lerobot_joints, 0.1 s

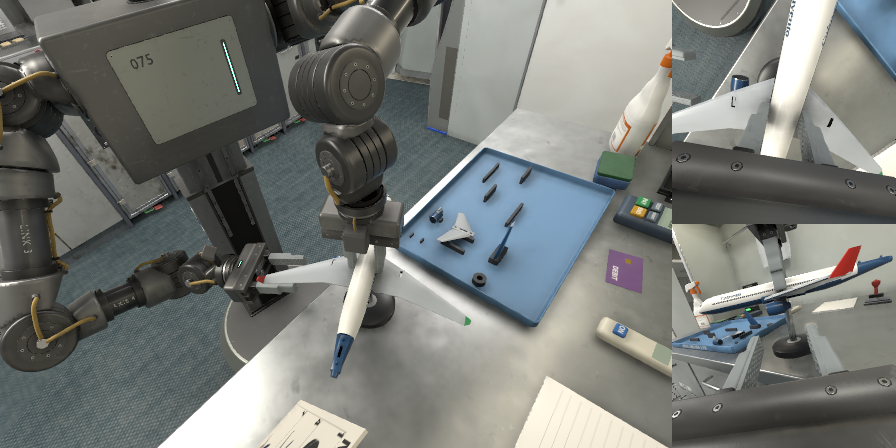R joints 36 30 -111 117 65 -8 -160, 424 -14 67, 74 66 16, 67 -74 0, 50. L joints 111 7 -115 94 -67 19 125, 528 74 131, 0 1 -100, 78 62 0, 34. Torso joints 804. Base. Camera 807 -120 574, -61 33 -72, 57 81 -11
{"right_j1.pos": 35.7, "right_j2.pos": 29.6, "right_j3.pos": -110.5, "right_j4.pos": 117.5, "right_j5.pos": 65.2, "right_j6.pos": -8.3, "right_j7.pos": -159.9, "right_grip.pos": 45, "left_j1.pos": 110.7, "left_j2.pos": 7.1, "left_j3.pos": -114.9, "left_j4.pos": 94.0, "left_j5.pos": -66.8, "left_j6.pos": 18.9, "left_j7.pos": 124.8, "left_grip.pos": 30, "t1.pos": 803.8, "forward.pos": 0.0, "left.pos": 0.0, "turn_left.pos": 0.0}

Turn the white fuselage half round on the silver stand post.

{"right_j1.pos": 35.6, "right_j2.pos": 29.7, "right_j3.pos": -110.6, "right_j4.pos": 117.6, "right_j5.pos": 65.3, "right_j6.pos": -8.2, "right_j7.pos": -160.0, "right_grip.pos": 45, "left_j1.pos": 111.7, "left_j2.pos": 7.2, "left_j3.pos": -115.4, "left_j4.pos": 94.6, "left_j5.pos": -65.8, "left_j6.pos": 19.7, "left_j7.pos": 115.8, "left_grip.pos": 0, "t1.pos": 804.2, "forward.pos": 0.0, "left.pos": 0.0, "turn_left.pos": 0.0}
